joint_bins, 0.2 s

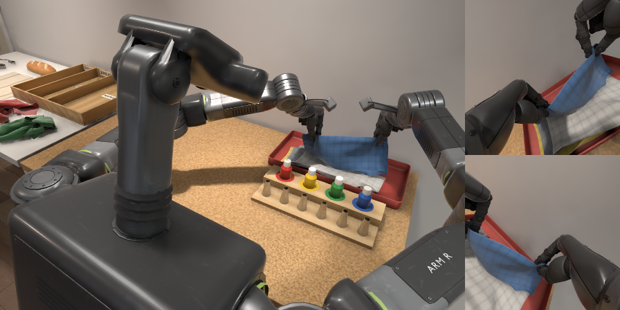R joints 112 32 -89 62 83 -48 17, 768 -178 930, 22 10 -97, 92 30 24, 0, tips 13 39 123, 24 49 125, 6 54 125, -10 43 56, -22 42 51. L joints 104 12 -77 66 53 -66 56, 727 -10 896, 15 -15 -98, -99 6 -16, 0, tips 13 -41 125, 25 -48 125, 2 -49 126, -10 -43 56, -22 -42 51. Torso joints 140. Base. Camera -101 -238 1380, 70 43 -56, 54 -84 3

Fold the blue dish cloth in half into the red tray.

126 126 128 123 128 130 128 0 128 128 128 128 128 128 128 128 128 128 128 128 128 128 128 131 126 125 121 129 135 118 0 128 128 128 128 128 128 128 128 128 128 128 128 128 128 128 129 128 128 128
